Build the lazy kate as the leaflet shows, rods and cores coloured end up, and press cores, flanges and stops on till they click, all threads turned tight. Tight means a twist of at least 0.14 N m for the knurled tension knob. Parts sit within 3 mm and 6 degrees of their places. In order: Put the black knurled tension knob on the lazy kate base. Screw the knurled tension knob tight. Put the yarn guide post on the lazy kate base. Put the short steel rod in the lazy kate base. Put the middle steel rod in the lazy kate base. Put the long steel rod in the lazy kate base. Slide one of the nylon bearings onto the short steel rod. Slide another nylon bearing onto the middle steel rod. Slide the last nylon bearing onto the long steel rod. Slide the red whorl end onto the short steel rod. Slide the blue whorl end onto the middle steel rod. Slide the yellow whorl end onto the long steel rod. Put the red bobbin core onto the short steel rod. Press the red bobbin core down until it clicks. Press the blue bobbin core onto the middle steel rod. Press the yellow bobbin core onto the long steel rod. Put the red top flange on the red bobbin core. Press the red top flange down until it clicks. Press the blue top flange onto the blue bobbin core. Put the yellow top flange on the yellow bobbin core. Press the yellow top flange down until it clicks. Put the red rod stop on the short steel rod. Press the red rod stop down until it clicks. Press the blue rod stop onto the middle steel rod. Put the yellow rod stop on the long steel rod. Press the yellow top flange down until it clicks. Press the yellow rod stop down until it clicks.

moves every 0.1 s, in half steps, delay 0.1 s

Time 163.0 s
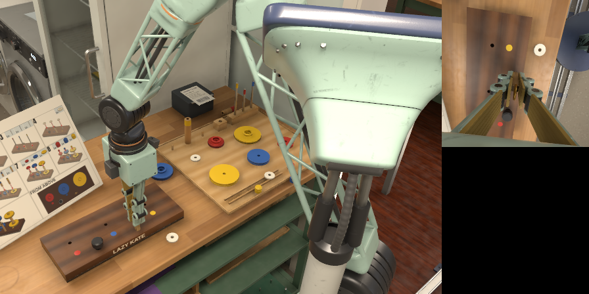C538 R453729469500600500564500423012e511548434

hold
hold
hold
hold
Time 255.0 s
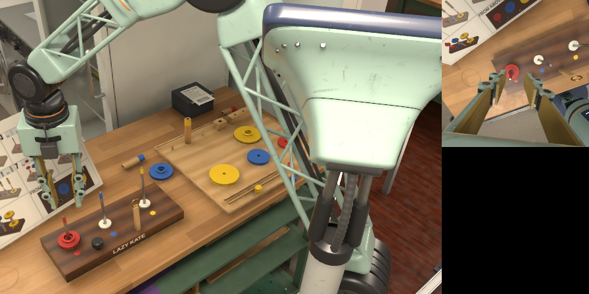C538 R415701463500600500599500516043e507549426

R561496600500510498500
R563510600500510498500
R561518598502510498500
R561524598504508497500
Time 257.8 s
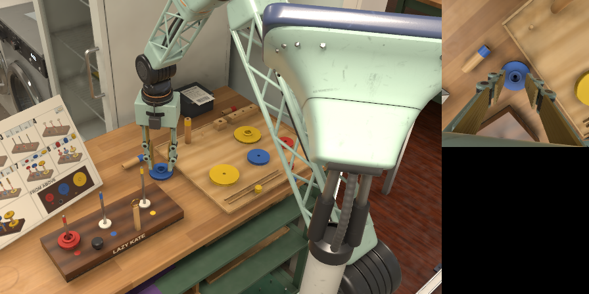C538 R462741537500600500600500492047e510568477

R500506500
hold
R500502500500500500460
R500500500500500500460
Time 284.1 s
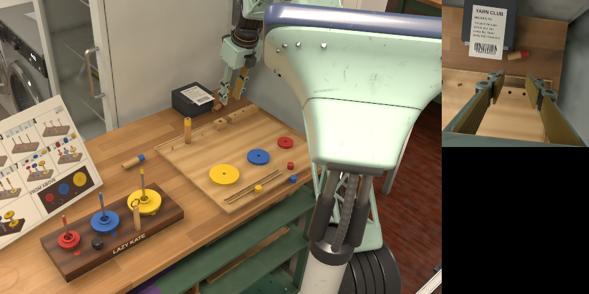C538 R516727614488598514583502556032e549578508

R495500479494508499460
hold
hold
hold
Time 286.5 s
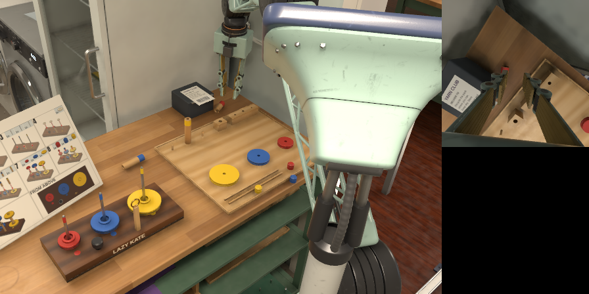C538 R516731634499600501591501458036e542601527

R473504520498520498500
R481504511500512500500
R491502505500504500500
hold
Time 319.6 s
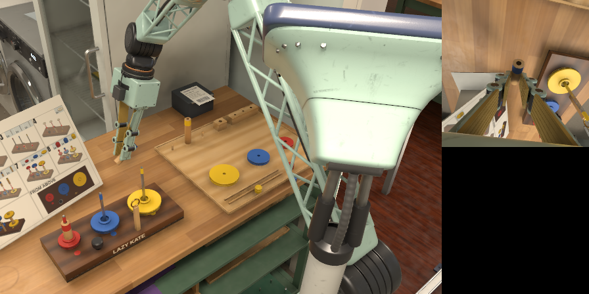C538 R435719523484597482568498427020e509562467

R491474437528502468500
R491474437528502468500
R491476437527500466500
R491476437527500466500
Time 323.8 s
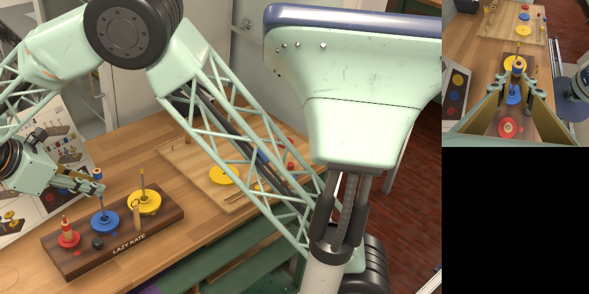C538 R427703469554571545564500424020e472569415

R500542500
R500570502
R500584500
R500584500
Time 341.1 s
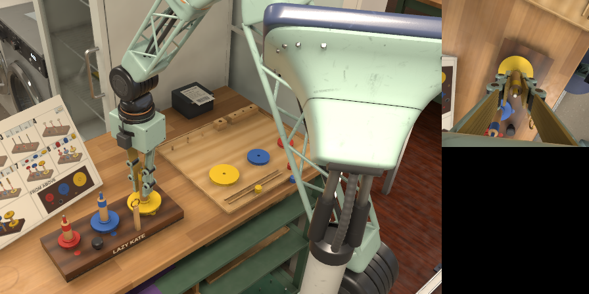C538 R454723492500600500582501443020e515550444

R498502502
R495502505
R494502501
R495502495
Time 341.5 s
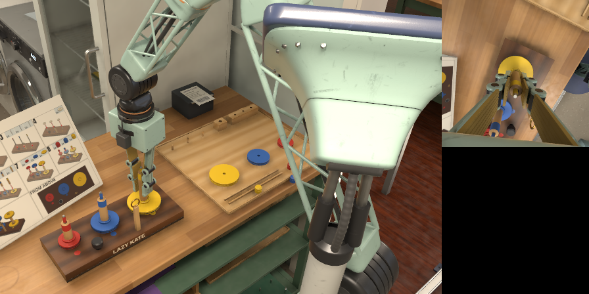C538 R454723492500600499582499443020e514550444

R499502490
R503502492
R507502495
R510504499
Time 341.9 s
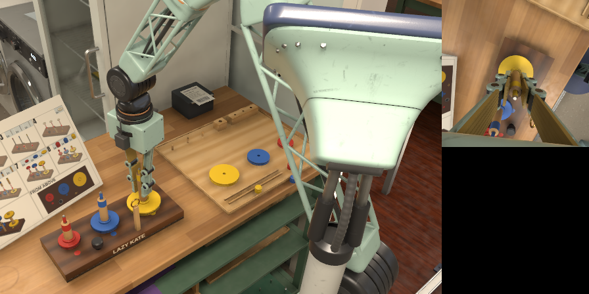C538 R454723491500600501582500443020e515549443

R509502505
R507500507
R501500508
R497500508
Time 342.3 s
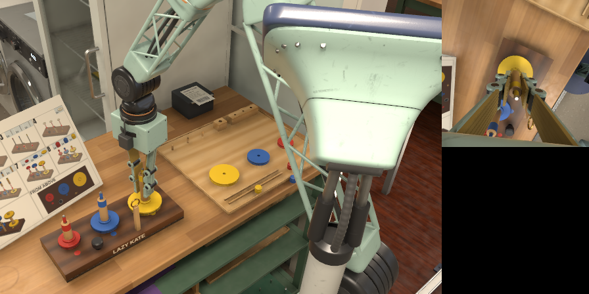C538 R455724492499600500582501443020e516549444

R493500507
R492500501
R497502496
R501502494
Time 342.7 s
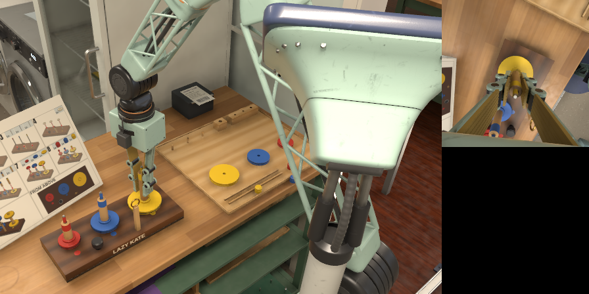C538 R454724493501600499582499443020e514550445

R503504495
R502504498
R500504500
hold
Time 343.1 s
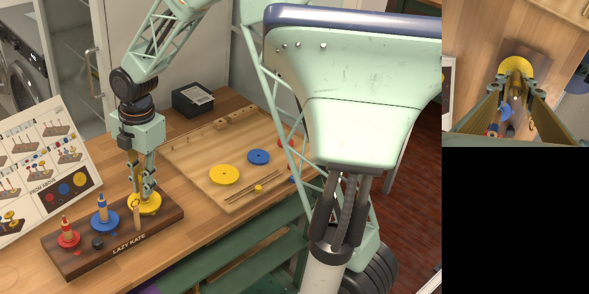C538 R454725492500600500582500443020e514550445

hold
hold
R500502500
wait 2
R500506500
R500508500
R500512500
R500514500
hold
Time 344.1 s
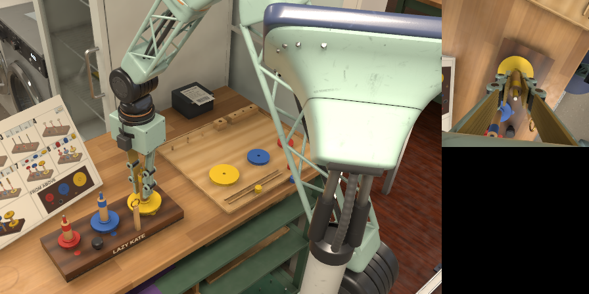C538 R455725492500600500582500443020e514550445

hold
R500508500
R500504500
R500502500
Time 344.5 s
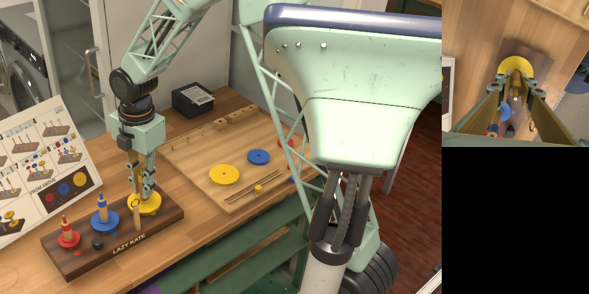C538 R454725492500600500582500443020e514550445

hold
hold
R500502500500500500512
hold
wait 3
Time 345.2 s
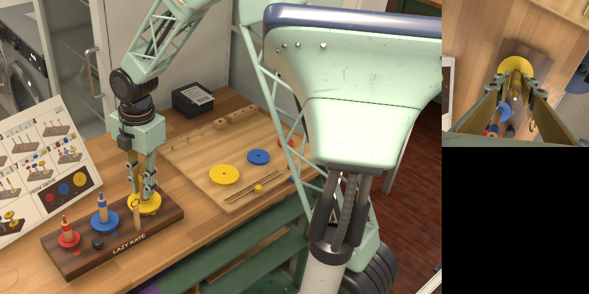C538 R455725492500600500582500443032e514550445

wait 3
R500482500
R500462500
R500442500
R500434500
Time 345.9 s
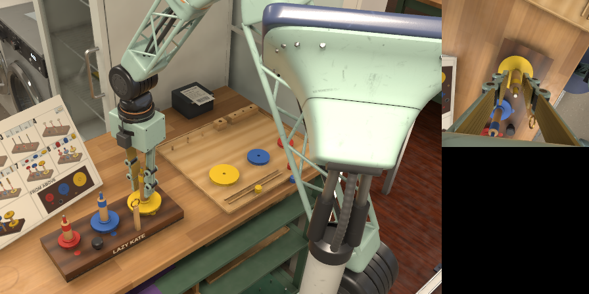C538 R455720492500600500582500443032e518548442

R500416500
R502398502
R513392508
R527398520500500498538
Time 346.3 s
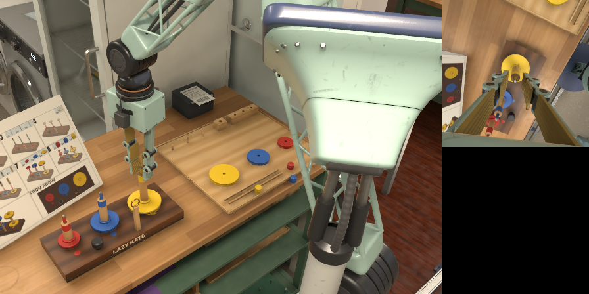C538 R455702492499600500582501443032e529542434

R551420541
R571444556
R585474568
R591494571
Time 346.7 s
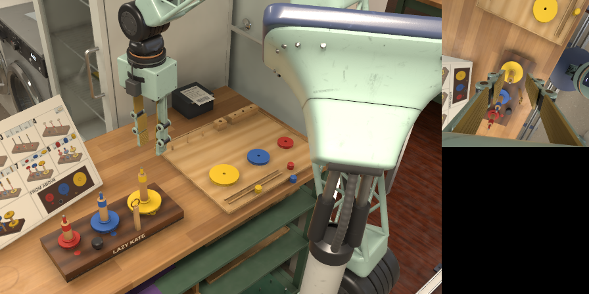C538 R466687501499600500582501443064e540539432

R594514573
R591524571
R591530569
R589536570
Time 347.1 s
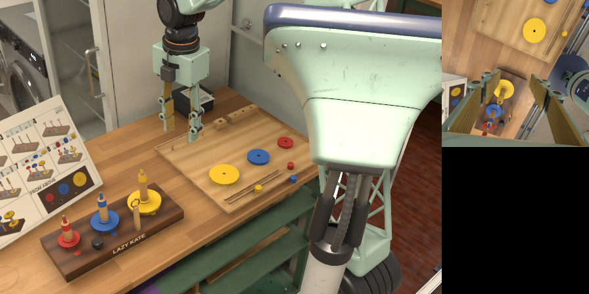C538 R484689515499600499582501443070e545539438

R589540568
R589544568
R589546568
R587548568
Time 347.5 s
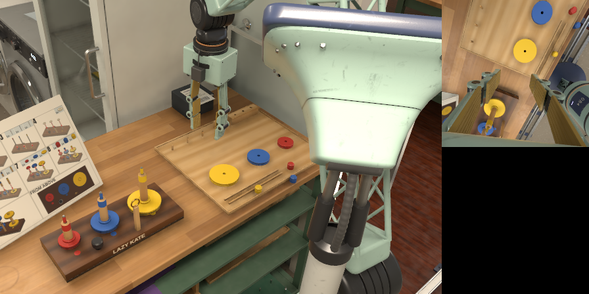C538 R502697529499600499582500443070e548542448

R587548566
R587548566
R587548568
R587548568
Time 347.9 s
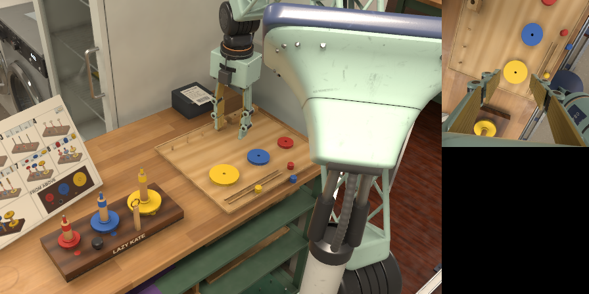C538 R522707544499600499582500443070e552546461

R587548566
R587546566
R587546566
R587548568
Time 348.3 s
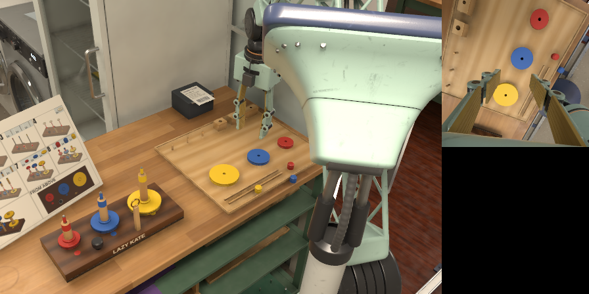C538 R537715556499600499582500443070e558551474

R587550566
R587548566504500497500
R586546564
R580544561
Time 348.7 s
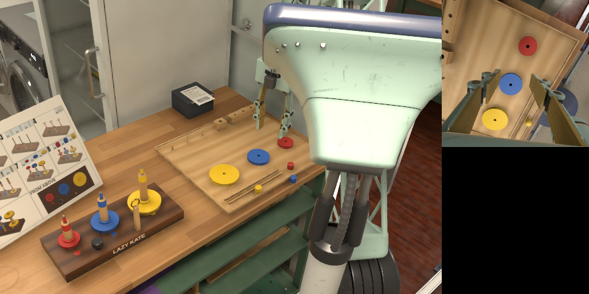C538 R554724569499600499582500443070e565559487

R564536547
R543524532
R522512515
hold
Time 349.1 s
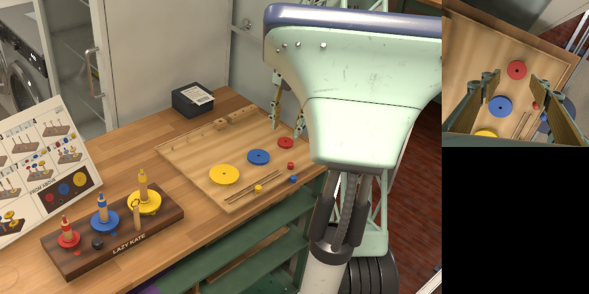C538 R565731578499600499582500443070e570563494

hold
R500502500
hold
hold
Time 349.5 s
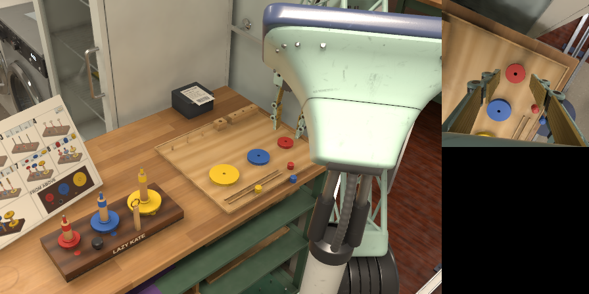C538 R566731578500600500582500443070e570563494

R500514500
R500528500
R500546498
R500550498
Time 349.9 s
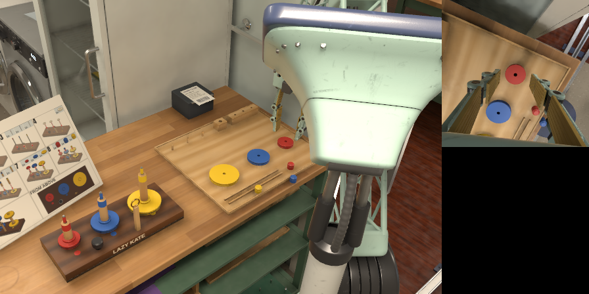C538 R566735578500600500582500443070e569565497

R500546500
R500530500
R500514500
hold
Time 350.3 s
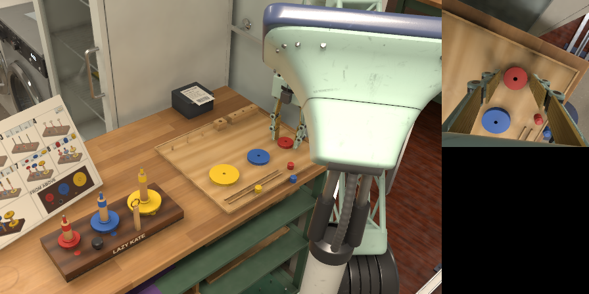C538 R566743578500600500582500443070e569569501

R500500500
R500500500500500500460
R500500500500500500460
R500500500500500500460
R500500500500500500460
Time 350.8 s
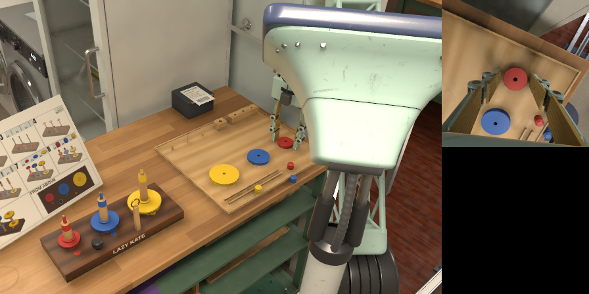C538 R566743578500600500582500443057e569569501

R500500500500500500490
R500500500500500500490
R500500500500500500490
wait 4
R500478500
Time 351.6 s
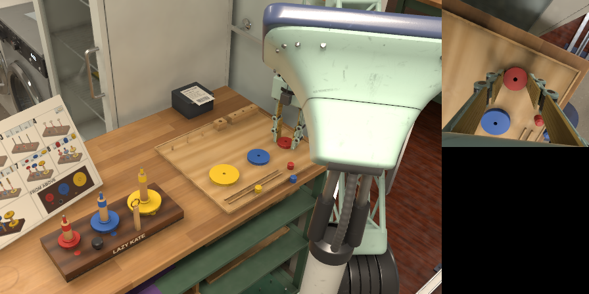C538 R566743578500600500582500443054e569569501

R495454497
R479426483
R461416471
R443416454
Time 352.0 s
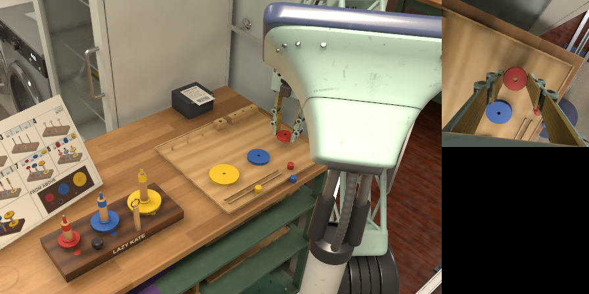C538 R562730575500600501582500443054e568561491

R431428445
R422444439
R418450435
R415460434
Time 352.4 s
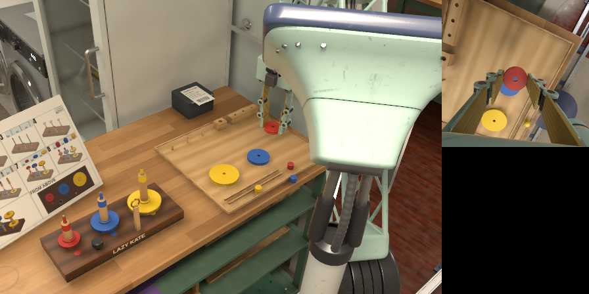C538 R547717563501600502582500443054e560552476

R413464432
R413468430
R411470430
R411474428
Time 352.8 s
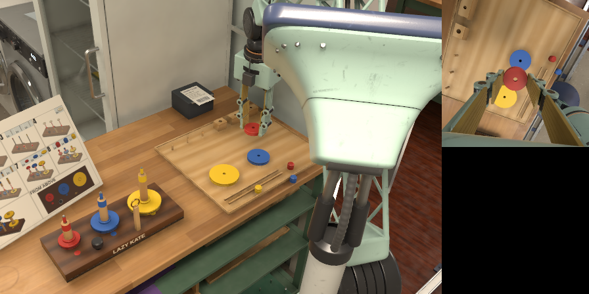C538 R529710549501600502582500443054e554547463

R409476429
R411478428
R411480428
R409480429
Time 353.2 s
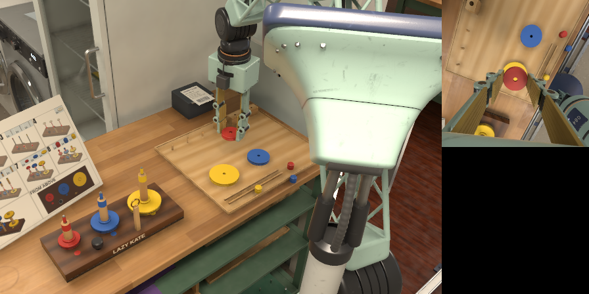C538 R509705533502600502582500443054e548543452

R409480429
R409480429
R409480429
R409480429
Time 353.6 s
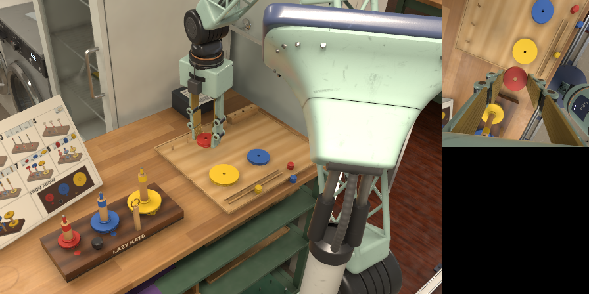C538 R492701520502600502582500443054e542541443

R411480428
R411480428
R409480429
R409480429
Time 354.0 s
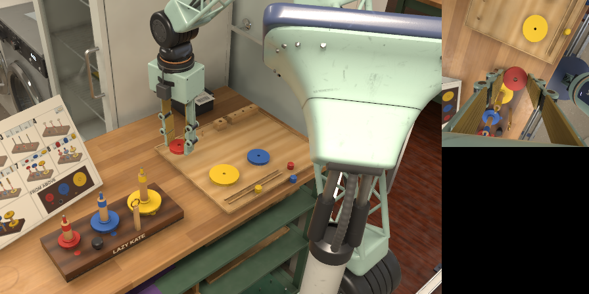C538 R474696506502600502582500443054e538540436

R409482429
R409484429
R407486429
R407490429
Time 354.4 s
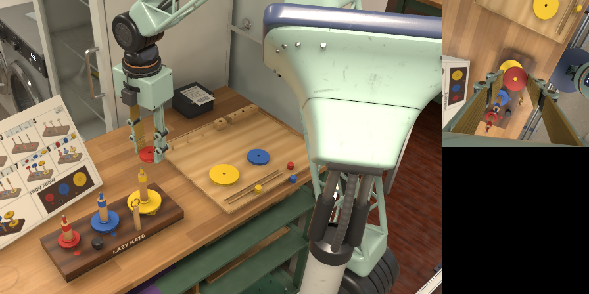C538 R456692491501600502582500443054e531540430

R409494429
R409500429
R406504427
R406516427
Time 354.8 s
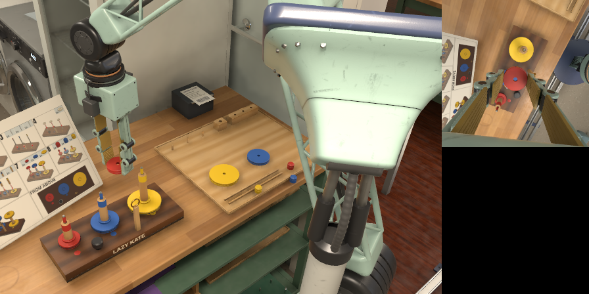C538 R437691477501600501582500443053e522543427

R411528430
R423550441
R438566452
R461566471
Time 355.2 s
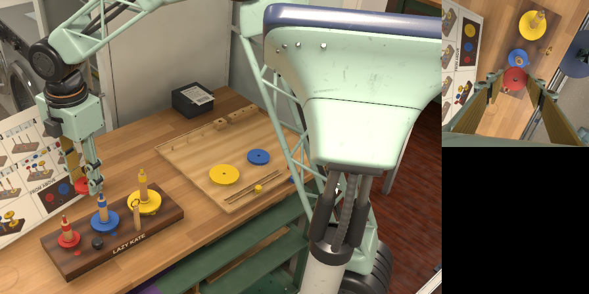C538 R421700464502600501582499443053e509548425

R484550486
R496526499
hold
R500502500
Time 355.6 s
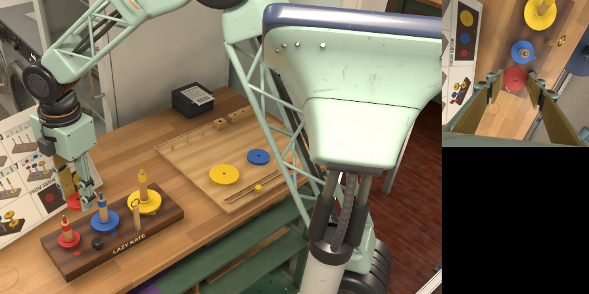C538 R419707463500600500582500443053e505550426

hold
hold
hold
R498502498
R493502493
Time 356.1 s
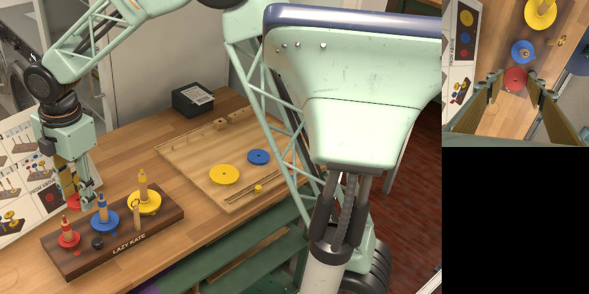C538 R419707463500600500582500443053e505550426

R482504485
R472504476
R468506472
R470504472
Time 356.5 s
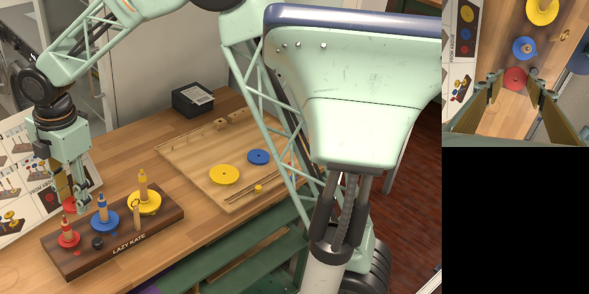C538 R415708459500600500582500443053e501551425

R477504481
R486504488
R493508497
R498512500
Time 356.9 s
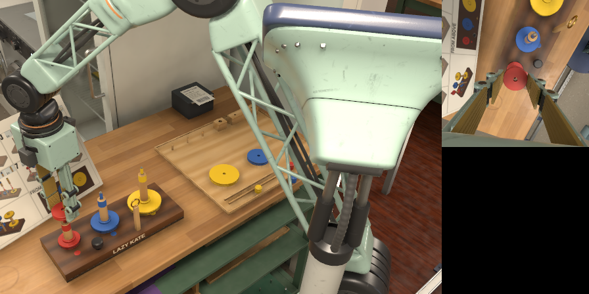C538 R411709455500600500582500443053e499552424

R500514500
R502516500
R502522500
R500526500
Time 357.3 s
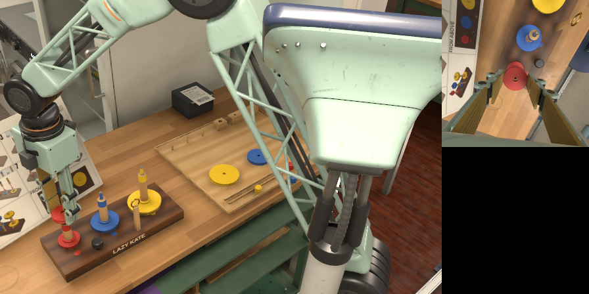C538 R411712455500600500582500443053e497553425

R500524498
R500518498
R500514500
R500510500
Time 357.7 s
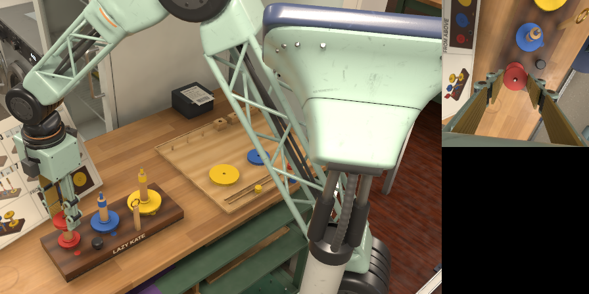C538 R411716455500600500582500443053e495555425

R500506500
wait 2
R500504500
R500510500
R500514500
R500516500
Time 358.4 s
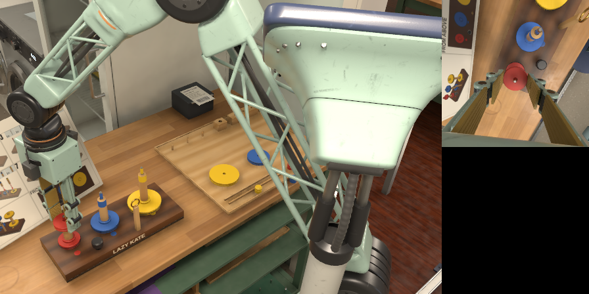C538 R411718455500600500582500443053e494555426

hold
hold
R500510500
R500504498
R500502498
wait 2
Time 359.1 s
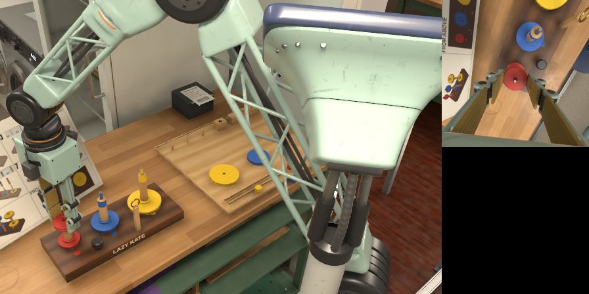C538 R411718455500600500582500443053e494555425

R500502500500500500512
hold
hold
hold
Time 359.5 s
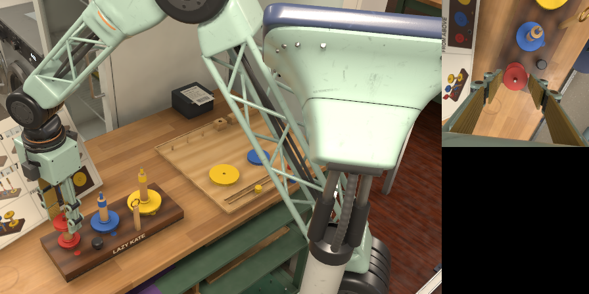C538 R411718455500600500582500443066e494555425

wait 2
R500490500
R500482502
R500476502
R500482502
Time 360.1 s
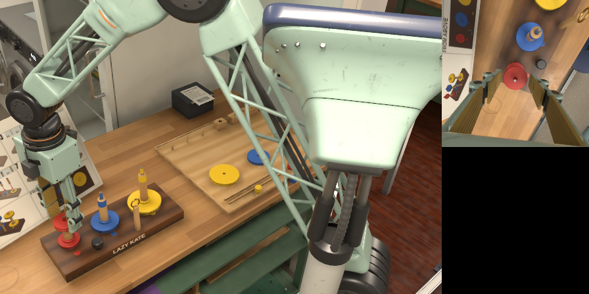C538 R411715455500600500582500443066e496554425

R500490500
hold
hold
R500500500500500500460
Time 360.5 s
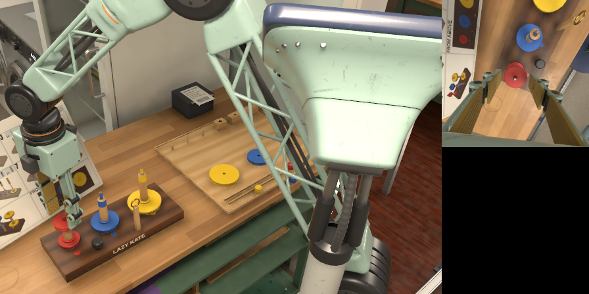C538 R411714455500600500582500443066e497554425

R500500500500500500460
R500500500500500500460
hold
R500500500500500500469
hold
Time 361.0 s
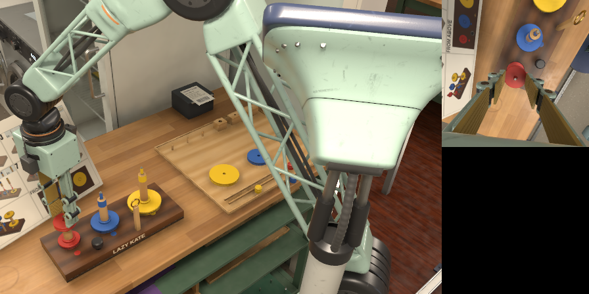C538 R411713455500600500582500443033e497554425

hold
hold
R500502500
R500506500
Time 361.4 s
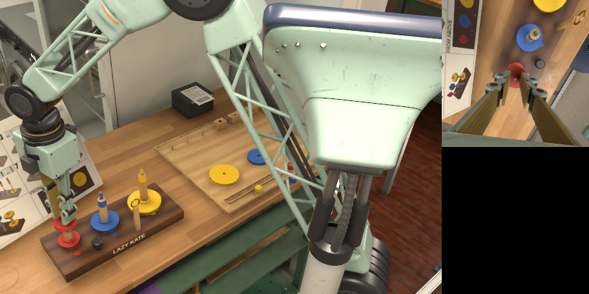C538 R411713455500600500582500443023e497554425

R500508500
R500508500
R500506500
hold
